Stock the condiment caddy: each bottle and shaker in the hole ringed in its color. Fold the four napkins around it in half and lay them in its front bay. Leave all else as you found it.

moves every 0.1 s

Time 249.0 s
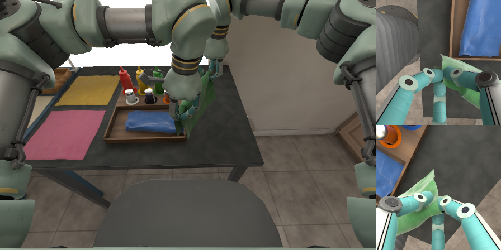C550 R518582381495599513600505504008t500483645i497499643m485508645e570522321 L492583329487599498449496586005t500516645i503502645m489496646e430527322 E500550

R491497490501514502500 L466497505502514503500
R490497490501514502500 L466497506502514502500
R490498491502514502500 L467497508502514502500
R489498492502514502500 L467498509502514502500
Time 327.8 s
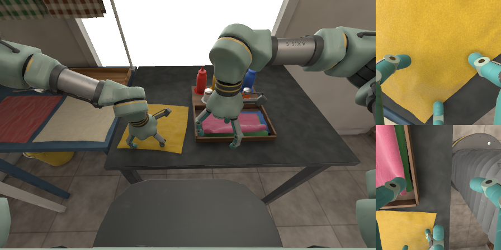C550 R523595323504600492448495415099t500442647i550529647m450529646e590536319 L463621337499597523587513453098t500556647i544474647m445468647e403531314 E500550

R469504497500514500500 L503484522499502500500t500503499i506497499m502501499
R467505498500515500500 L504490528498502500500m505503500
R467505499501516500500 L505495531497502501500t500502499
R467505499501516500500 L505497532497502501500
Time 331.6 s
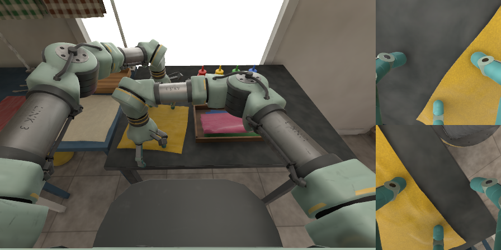C550 R463623324499600491408496460099t500442647i550529647m450529646e534560325 L470624391499600508580505441100t500559646i550471646m450471646e437546326 E500550

R500509500 L500506499
R501508499 L501506499
Lt500499501
R501505500m499501501 L500504499
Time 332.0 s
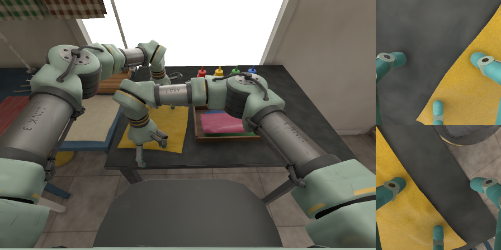C550 R463624325499600493408496460099t500442646i550529647m450529646e534561326 L470624392500600507580504441100t500558646i550471646m450470646e438547328 E500550

R501503500
Lm500501501
L500504499
R501502499m498500501
L500503499
hold
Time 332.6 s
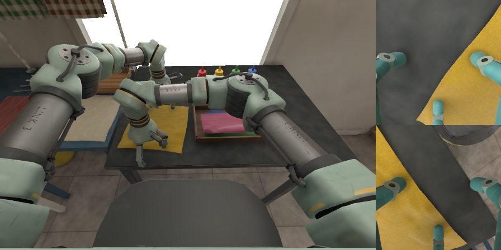C550 R463624324498600492408495460099t500442647i550529647m451529646e534561326 L470624392500600507580504440100t500558647i550471646m450471647e438547327 E500550

Rm497500501
L500502499
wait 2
R501502500t500509500i493496500m506496500 L500503498t500491500i492505500m507504500
R501502501t500512500i490494500m510494500 Lt500488500i489507501m510506500
Ri490494500 L500503497i489506501
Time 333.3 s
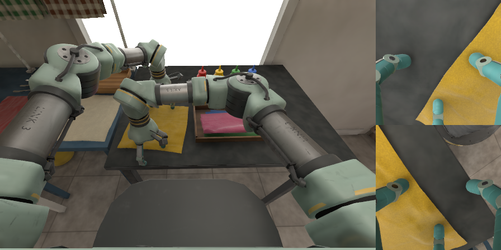C550 R463624325498600492408495460088t500448647i543525647m454528647e534561325 L470624391500600507580504441089t500555647i542476647m453472647e437547327 E500550

R500502500t500509500i490494500m510493500 Lt500502500i489506500m510506500
R501503500t500510500i491495500m501498500 L499503498i496502500m510506500
R501503500t500511500i496497500m499499500 L499503497i495503500m510506500
R501503500t500501500m501497500 L500503496t500500501i499500500m503501500
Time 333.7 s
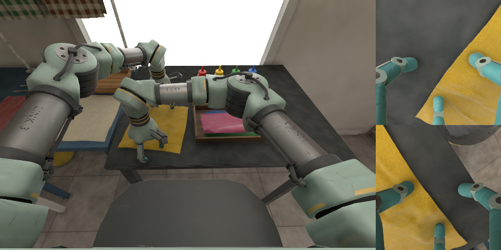C550 R464624325499600492408496460077t500454647i535520647m455529646e534561325 L470624391500600508581505441080t500556647i535480647m459476647e437546327 E500550

R501502500t500505499i495497499m507493500 L501503496t500495500i495503499m504502499
R500502501t500508498i490494497m512490499 L500503496t500491500i491506498m508505499
R501502501t500510499i488493497m514489499 L499504495t500489499i488507497m512506498
R502503500499500500500t500509498i490494497m514489498 Lt500488499i489506497m512507498
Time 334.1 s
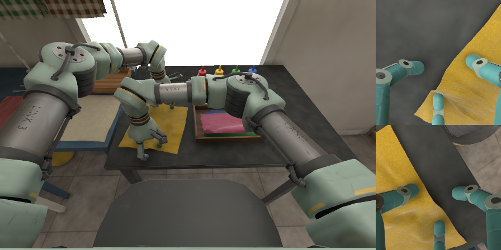C550 R463624326498600492408495460058t500461646i525514644m463524646e534561325 L470624390500600507581504441064t500550646i525485645m466480646e436546327 E500550

R503502500t500508499i492496498m513490498 L498503496t500488499i491505498m511506498
R502502500t500509499i494496499m510492498 Lt500488499i493504499m508505499
R500502500t500506500i497498500m505496500 L497503497t500488499i494503499m506503499
Ri500500501m501499501 Lt500488499i495503499m505503499
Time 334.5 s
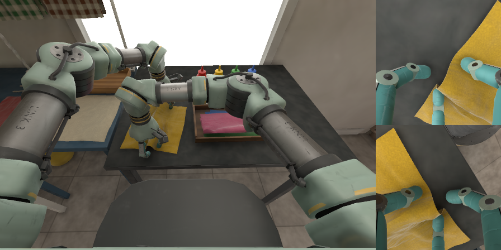C550 R464624327499600492408496460041t500466645i519510643m474515644e534561325 L470624389500600507580504441045t500543646i517490643m476486644e434546327 E500550

R498502499t500503501i501501502m498501502 L497503498i497502500
Ri502501502 Lt500493500i500500502m500500501
Rt500502501i502501502m497502501 Lt500495500i502499502
Rt500503500 L496503499500500501500t500496500i502499502m498499502
Lt500497500i502499501m498499501
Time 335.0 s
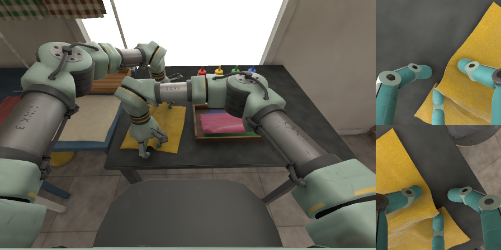C550 R464624327499600492408496460044t500466646i521512646m472516645e533561325 L470624389501600507580504441042t500539646i517490645m476486645e434546327 E500550

Rt500502500 Li502499501m498499501
Rm497502501 Lt500497500m498499501
Ri501501500 Li502499501
Lt500498500m498499500
Rt500505499i497498499m501499500 Lt500494499i497502499m502501499
R499503500t500509498i492496497m505497498 L497503498t500491499i493504497m506503498
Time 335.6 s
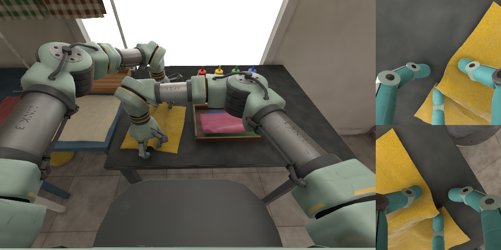C550 R464624327499600492408496460044t500466646i522512646m472516645e533561325 L470624389501600507581503441045t500540646i519489646m474485646e434546327 E500550

R499502501499499500500t500510498i490494496m508496498 L497503497501500501500t500489498i491505496m508505497
Rt500510498m507496498 L496502497t500489498i493504497m507504498
R498501501t500508498i495497498m505497499 L496502497t500490498i495503498m505503498
R498501500500500501500t500507499i496498499m504497499 Lt500492499i496502499m504502499
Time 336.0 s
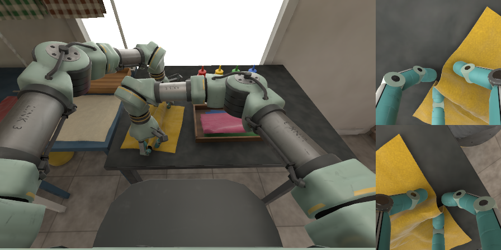C550 R464625327500600491408497460025t500475644i512507642m480512643e533560325 L470624388501600507581503441026t500532645i509494642m483490643e433545326 E500550

R499501500t500506499m504498499 L498501497t500493499
R500500500i497498500 L498501497t500494499i497502500m503502500
R500501501t500506499m503498500 L498502497t500494499m503502500
Ri497498500 L497501497t500495499i497502500m503502500
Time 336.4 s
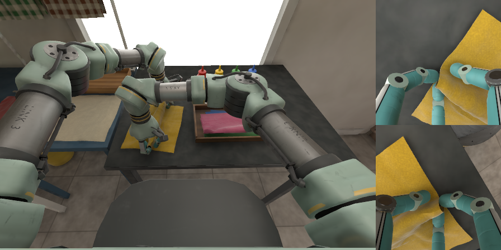C550 R464625328500600491408496460017t500479644i509505642m484510643e533561325 L470624387501600507580504441018t500527644i506496642m486492643e433545326 E500550

R500501501t500505500m502498500 L497501497t500494499
Rt500505499i497498499m503498499 L497502497i497502499m503501499
R499502501 Lt500495499m503501499
R499501501t500504499i497499499m503499499 L498501497t500496500i498501500m503501500
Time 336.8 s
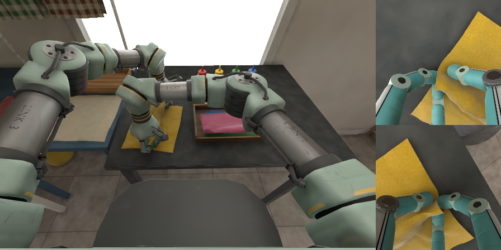C550 R464625329500600491408496460010t500483643i506503641m486508642e533561325 L470625387501600508581504441011t500523644i504498641m489493642e432545326 E500550

Ri498499500m502499500 Lt500496500i498501500
R500501500t500503500i498499500m502499500 L497502497i498501500m502501500
Lt500496500i497502499m503502499
Rt500503500i498499500m502499500 Li497502499
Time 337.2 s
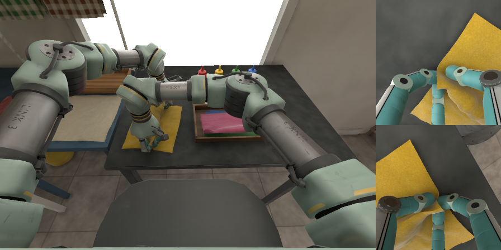C550 R464625329500600491408496460006t500485643i504502641m488507642e533561325 L470625386501600508581504441007t500520644i502499642m491494642e431544326 E500550

R499501499t500503500 Lt500496500i497501499m503502499
Lt500496499i496501499m503502499
Rt500503499i497498499m503499499 Lt500496499
Rt500504499m503498499 Lt500496499m504502499
hold
Li496501498
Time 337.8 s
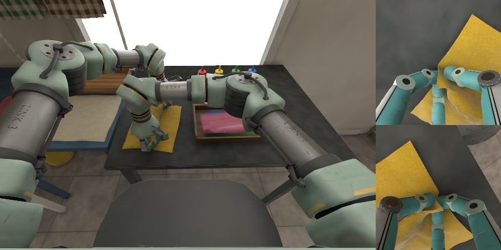C550 R464625329500600491408496460004t500486644i503502642m488506643e533561325 L470625386501600508580504441004t500518644i502501642m491495643e431544326 E500550

Ri497498498 Lt500496499m505502498
Rt500504499m504499498
Ri496498498
Li495501498
Rm504499499
Rt500504499
hold
Rm504498498
Rt500505499
hold
R498501499 L497501499
R498500499t500505498i495497498 L497499499500500500500
R498497499m505498498 L498497500t500496499m506503497
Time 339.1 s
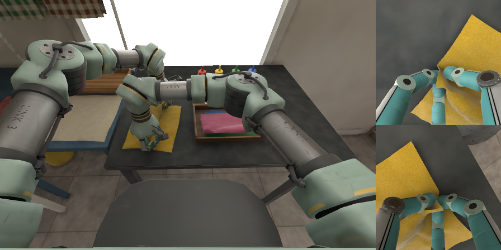C550 R464625329500600491408496460003t500488645i503502643m489506643e533560325 L469625386501600507580504441004t500517644i501501643m491495644e431544326 E500550

R499494498 L498493499
R500490498t500505498i495497497 L500490499t500496499i494501498
R501487498 L501487498
R501486498i494497497 L501486498t500496498i494502497
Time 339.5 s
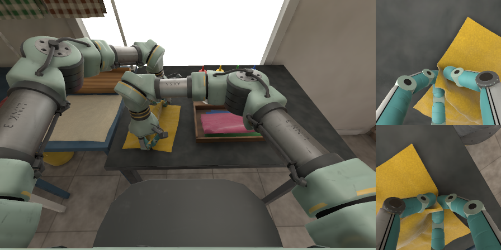C550 R464622329499600491408496460002t500488645i503502643m489506644e534559325 L470622386501600507580504441003t500517645i501501643m491495644e431543325 E500550

R501486499t500505498 L501486498t500495498m507503497
R501487499 L501486498
R501487499t500506498m506497497 L501487498i494502497
R501487499 L501487498
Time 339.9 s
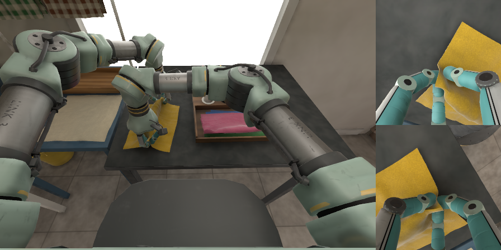C550 R464617329499600491408496460002t500488645i503502643m489506644e534556325 L470617386501600507580504441003t500517645i501501643m491495644e431540325 E500550

R501487499 L500487499i493502496
R501489499 L501488499
R501492499t500506497i493496496 L501491499
R501494499 L501494498
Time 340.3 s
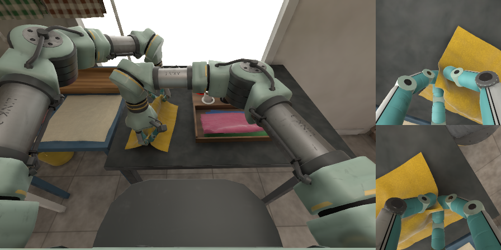C550 R464614329499600491408496460002t500489645i503502644m489506644e534553325 L470614386501600508580504441003t500517645i501501643m491495644e430537325 E500550

hold
R501497499m507497497
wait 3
R503495499 L502494498
R504490498501500499500 L503489498499499500500
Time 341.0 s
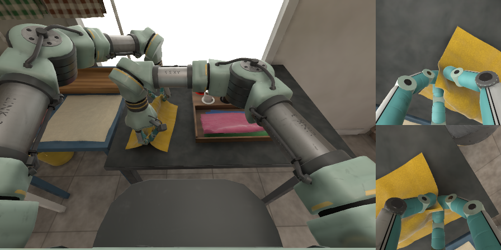C550 R464613329499600491408496460002t500489645i503502644m489506644e534553325 L469613386501600507581504441003t500517645i501501643m491495644e430537324 E500550

R505484498501499499500 L503483498
R505479497 L502479498500498500500
R506473497500498500500 L501473498500498500500
R506468497500497500500 L501468498500497500500
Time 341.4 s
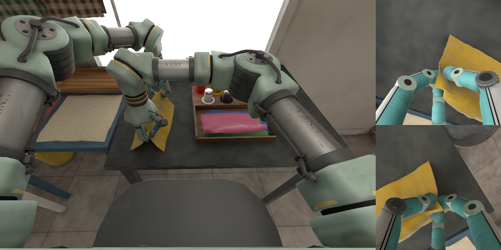C550 R466607329500600492409497459002t500489645i503502644m489506644e535547325 L470607386501600507582503442003t500517645i501501643m491495644e431533324 E500550

R507465497500496500500 L501464498500497500500
R509464497500496500500 L502464497500496500500
R514467497499494500500 L502467497500494499500
R519470497499492499500 L503470497500492499500
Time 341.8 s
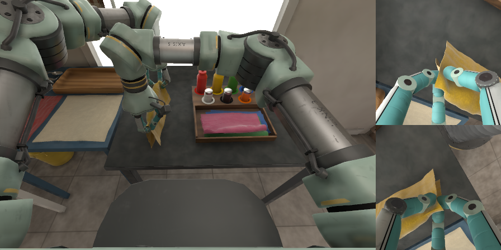C550 R469595328501600492411497454002t500489645i503502644m489506644e538539325 L470594385501600507584503447003t500517645i501501643m491495644e432526322 E500550

R525477497500489498500 L503477497500489499500
R530483498500487498500 L504482497500487498500
R534489499500485497500 L504489495500485498500
R536492500500484497500i493496496 L505492495500484497500
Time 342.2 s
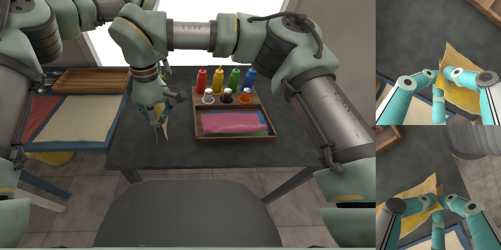C550 R478588328504600492419499441002t500489645i503502644m489506644e545532325 L471588385502600507592501460003t500517645i501501643m491495644e432522321 E500550

R536493500500484497500 L505493494501484498500
R535494500500484497500 L505493493501484497500
R535493501501484497500 L504493492501484498500
R535493502501484497500 L504494491501484497500
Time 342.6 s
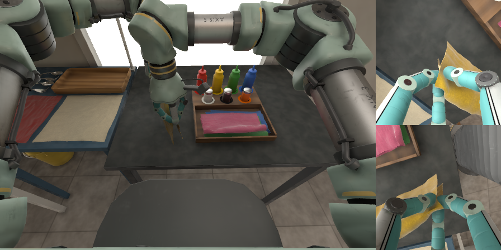C550 R491586328509599494433502426002t500489645i503502644m489506644e555527324 L473586383504600508598498479003t500517645i501501643m491495644e430521320 E500550

R535493504501484497500 L505494491501484497500
R535494504501484497500 L506494490501484497500
R535494505501484497500 L507493489502484498500
R535493505501484498500 L507493489502484498500
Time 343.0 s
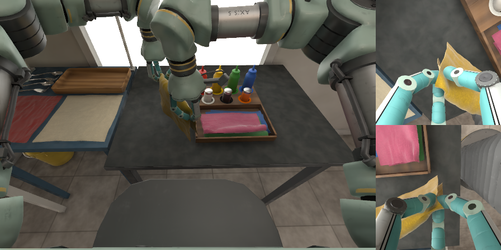C550 R504584330514599498449505414002t500489645i503502644m490506644e565523322 L475584380505599511600495499003t500517645i501501643m491495644e427519319 E500550

R534493506502484498500 L508494488502484498500
R534494507502484497500 L509495488501484497500
R533495509502485497500 L510495489502485497500
R533496510502485497500 L511495490502485498500
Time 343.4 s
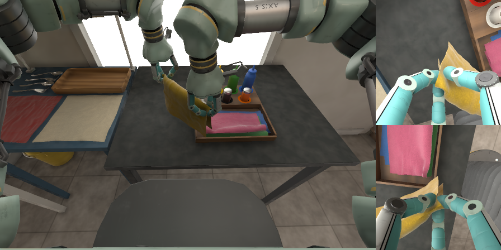C550 R516582334517599503467508406002t500489645i503502644m490506644e575519319 L478582376506599514598491519003t500517645i501501643m491495644e425517318 E500550

R533497511502486498500 L513496491502486498500
R534498511503487498500 L516498491502487498500
R533498512503488498500 L517499492503488498500
R533498512503488497500 L518499493503488498500
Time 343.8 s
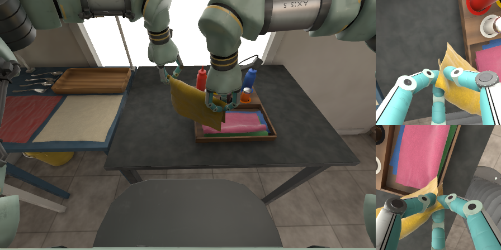C550 R528582338518598509484512402002t500489645i503502644m490506644e585517315 L483582374506598518593488535003t500517645i501501643m491495644e426515317 E500550

R532498513503488497500 L518498493503488498500
R532499513503488498500 L519499493503488498500
R532499513503488498500 L519499492503488498500
R532498514503487498500 L520499492503488498500
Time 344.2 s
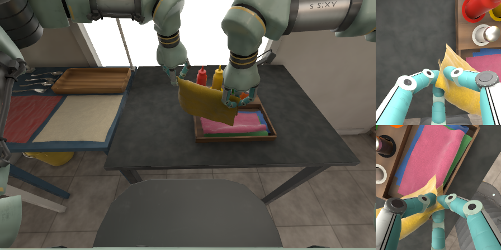C550 R540582344519597515499515401002t500489645i503502644m490506644e594516310 L490582372505597522586485548003t500517645i501501643m491495644e430514318 E500550

R531499514503487498500 L520498492503487498500t500495498
R531499515504487498500 L521499492504487498500
R531499515504488498500 L522499491504487499500
R531498515504487499500 L522499491504487499500
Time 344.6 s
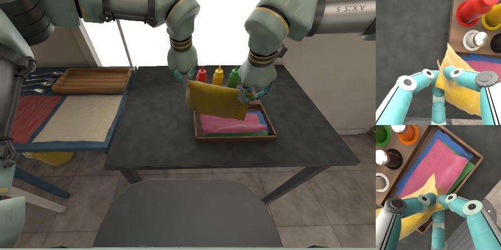C550 R551582349518596522516519403002t500489645i503502644m490506644e603517305 L497582370503596527577480560003t500517645i501501643m491495644e435513318 E500550

R530498515503487499500 L522499491503487499500
R530499516504487499500 L523499491503487499500
R529499517504487499500 L524499491504487499500
R529499518504487499500 L524499492504487499500
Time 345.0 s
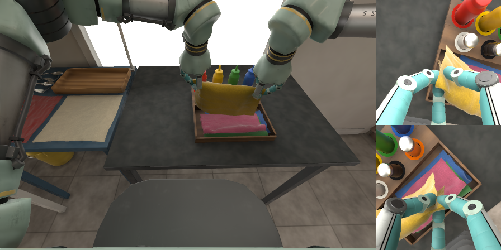C550 R562582356515595529531523408002t500489645i503502644m490506644e611519300 L506582367499595531566477571003t500517645i501501643m491495644e444512318 E500550

R526499520505487499500 L522501495505488499500
R523501523506488499500 L520502499506488499500
R518504527507489499500 L516504505507489499500
R513505529507491499500 L512505510507490499500
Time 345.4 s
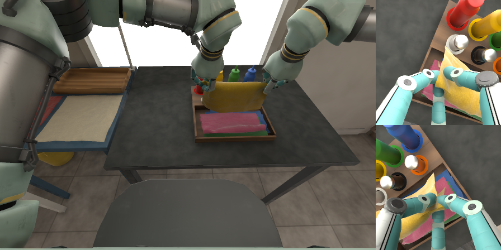C550 R571583365510592537545528416002t500489645i503502644m489506644e616523296 L513583367495593537554471579003t500516645i501501643m491495644e453512318 E500550

R508505527507493499500 L507505512506493499500
R504504522506495500500 L504504511505495500500
R502502515504496500500 L501502508504497500500
R500500509503498500500 L501501505503498500500
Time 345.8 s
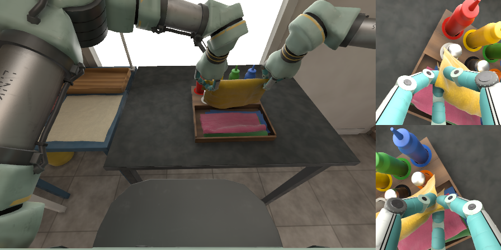C550 R573585374508590544552534421002t500489645i503502644m489506644e617527297 L516585371492590543548466581003t500517645i501501643m491495644e458514318 E500550

hold
hold
R499498499
hold
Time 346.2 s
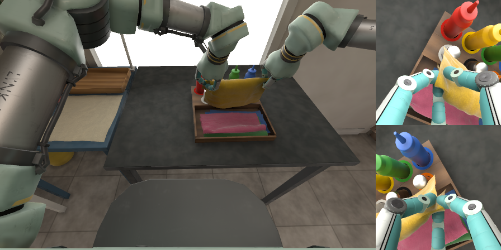C550 R573585375507589545552535422002t500489645i503502644m489506644e617527297 L516585372492589544547465581003t500516645i501501643m491495644e458514318 E500550

hold
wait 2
R497499499 L498499499
L497499499
hold
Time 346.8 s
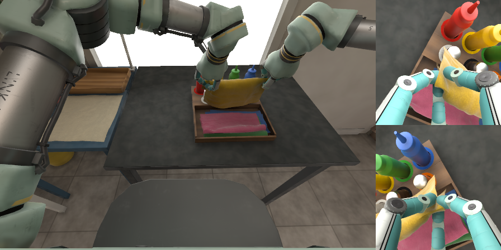C550 R573585375507589545552535422002t500489645i503502644m489506644e617527298 L516585372492589544547465581003t500516645i501501643m491495644e458514318 E500550

Lt500495498
R499498498
Lm507504496
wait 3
R499499498 L499500498
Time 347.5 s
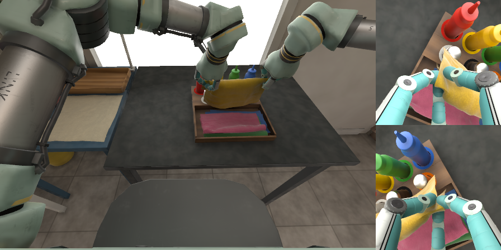C550 R573585375507589545552535422002t500489645i503502644m489506644e617527297 L516585372492589544547465581003t500516645i501501643m491495644e458514318 E500550

R499501497 L499501497
R499504496 L499504495
R498507494 L498507494
R498510492 L498510492
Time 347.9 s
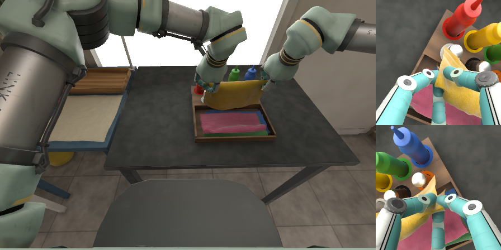C550 R573586374507589545552535422002t500489645i503502644m489506644e617528297 L516587371492589544548465581003t500516645i501501643m491495644e458515319 E500550

R498512491 L498513491
R498514490 L498514490
R498514490 L498515489
R499514489 L498514489
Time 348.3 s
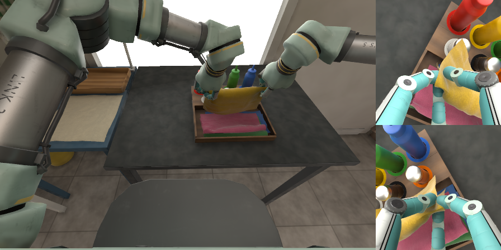C550 R572592371507589545552535422002t500489645i503502644m489506644e619530297 L515593368492589544547465581003t500516645i501501643m491495644e457517319 E500550

R499514488501499500500 L498514488501499500500
R499514487 L498514488502500500500
R499513487502500500500 L499514487503500500500
R499513487503500500500 L500513487503500500500
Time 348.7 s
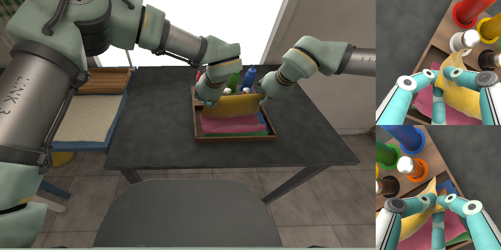C550 R572598367507588547553536423002t500489645i503502644m489506644e621533295 L515598364491588546547463580003t500516645i501501643m491495644e457518320 E500550

R499513487503500500500 L500513487503500500500
R500513487503500500500 L499513486503500500500e506503500
R500512486503500500500 L499513486503500500500
R499512486503500500500 L499512486503500500500
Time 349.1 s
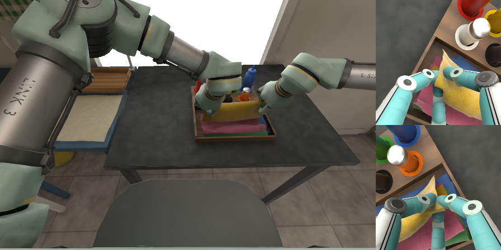C550 R572603362507586550553539425002t500489645i503502644m489506644e624537293 L515603360491586550547460578003t500516645i501501643m491495644e458519320 E500550

R499511485503500500500 L499511486503500500500
R499511485504500500500 L499511485503500500500
R499511485504500500500 L499511485503500500500
R500511484503500500500 L500510484503500500500
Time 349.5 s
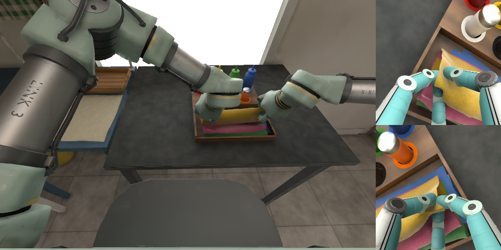C550 R572607357507584554552543426002t500489645i503502644m489506644e626540291 L515608355491585553548457577003t500516645i501501643m491495644e460520320 E500550

R500510485503500500500 L500510484503500500500
R500508486 L499508486503500500500
R499506488502500500500 L499507488
R499503491 L499504492
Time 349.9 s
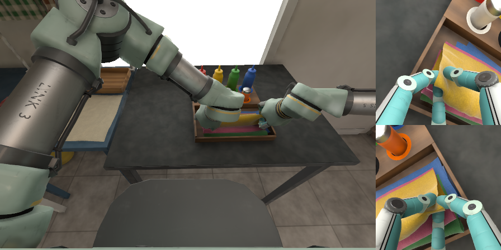C550 R573611353507582556552545428002t500489645i503502644m489506644e628543289 L515611350491583555548455575003t500516645i501501643m491495644e462521320 E500550

R499502494501500500500 L499502494501500500500
hold
L499499498
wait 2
Rt500504498i496497498m504498498 Lt500497498i496501497m505502497
Rt500494500i507504501m496503500 Lt500504500i508494501m496497500
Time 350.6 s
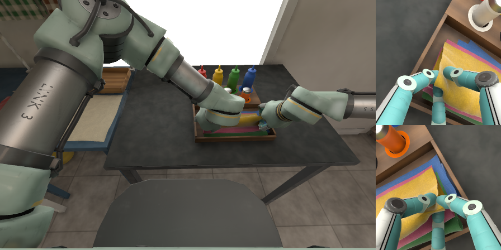C550 R573611352507582557552545428002t500489645i503502644m489506644e629544288 L515611349491582556548454575003t500516645i501501643m491495644e463522320 E500550

Rt500483501i520511503m487508502 Lt500512501i521486503m485491502
Rt500480501i524514503m484509502 Lt500515502i525484503m482489502
hold
Li511494501
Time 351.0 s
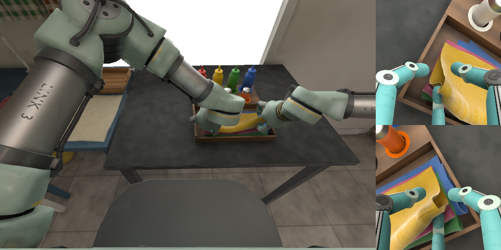C550 R573611352507582557552545428037t500472646i521512646m477513646e629544288 L515611349491582556548454575037t500529646i521488646m477487646e463522320 E500550

hold
hold
hold
R499498499 L498498499
R500497499
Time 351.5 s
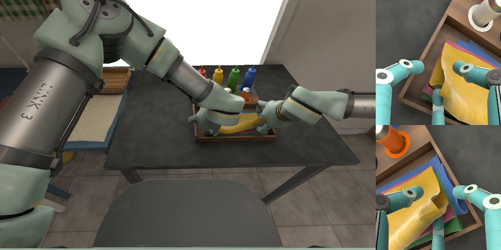C550 R573611352507582557552545428048t500468646i528516647m473516647e629544288 L515611349491582556548454575048t500532647i528484647m472484646e463522320 E500550

L497497499
R501497499
R501497499 L497497499499500500500
R501496499499500500500 L497497498
